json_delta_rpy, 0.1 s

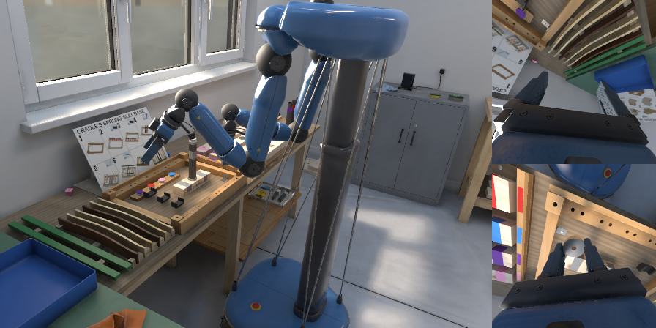R 362 31 107, 4 0 -100, -56 83 -2, 38. L 386 476 281, 44 37 -82, -65 76 0, 94. Base. Camera -473 1315 790, 45 -79 -41, -85 -52 7

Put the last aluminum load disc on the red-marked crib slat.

{"right": {"grip": 0.30}, "base": {"forward": 2.2, "left": -28.5, "turn_left": -0.9}}
